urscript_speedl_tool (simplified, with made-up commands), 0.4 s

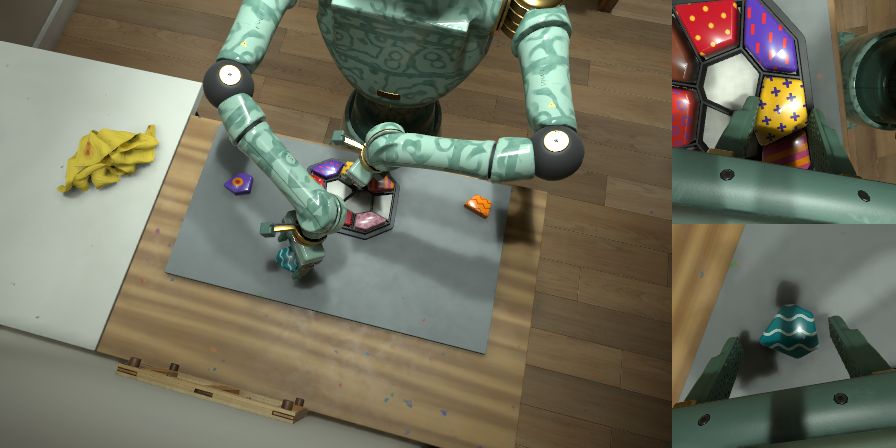R -132 1030 279, -38 91 -15, -37 0 93, 81. L 18 1026 481, -27 94 21, 60 -1 80, 47. Base. Camera 1097, -3 95 32, 100 3 0

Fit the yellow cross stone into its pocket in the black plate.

right: speedl(in_tool([-0.008, 0.003, 0.044, 0.01, 0.00, -0.02]), a=5)
right: rq_move(67)
left: speedl(in_tool([-0.012, -0.001, 0.037, 0.00, 0.00, 0.00]), a=5)
left: rq_move(112)
set_base([0.000, 0.000, 0.000])
